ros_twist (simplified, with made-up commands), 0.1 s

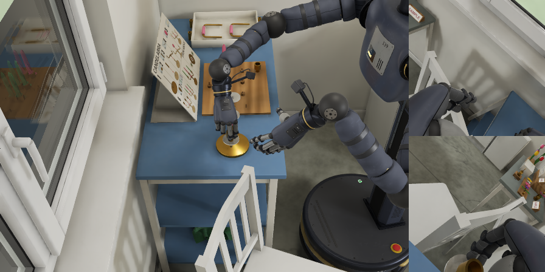R 615 18 188, 1 -1 -100, 3 100 -1, 26, tips 15 22 124, 24 64 126, 7 63 126, -10 40 66, -22 39 59. L 551 219 394, 25 -80 -55, -75 -52 42, 96, tips 15 12 123, 21 -106 124, 4 -106 125, -13 -107 122, -28 -104 102. Base. Camera 843 1122 1332, -9 -69 -72, -98 18 -6

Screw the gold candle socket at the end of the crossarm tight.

right_twist: {linear: {x: 0.003, y: 0.004, z: 0.001}, angular: {x: 0.01, y: 0.01, z: -1.44}}
right_gripper: {position: 0.009}
right_thumb: {thumb_x: -0.001, thumb_y: 0.048, thumb_z: -0.010}
right_index: {index_x: -0.001, index_y: -0.023, index_z: -0.009}
right_middle: {middle_x: -0.007, middle_y: -0.015, middle_z: -0.013}
right_ring: {ring_x: 0.001, ring_y: 0.000, ring_z: -0.022}
right_little: {little_x: 0.009, little_y: -0.003, little_z: -0.020}
left_twist: {linear: {x: 0.000, y: 0.000, z: 0.000}, angular: {x: 0.00, y: 0.00, z: 0.00}}
left_gripper: {position: 0.096}
left_thumb: {thumb_x: 0.000, thumb_y: 0.000, thumb_z: 0.000}
left_index: {index_x: 0.000, index_y: 0.000, index_z: 0.000}
left_middle: {middle_x: 0.000, middle_y: 0.000, middle_z: 0.000}
left_ring: {ring_x: 0.000, ring_y: 0.000, ring_z: 0.000}
left_little: {little_x: 0.000, little_y: 0.000, little_z: 0.000}
cmd_vel: {linear: {x: 0.000, y: 0.000}, angular: {z: 0.00}}
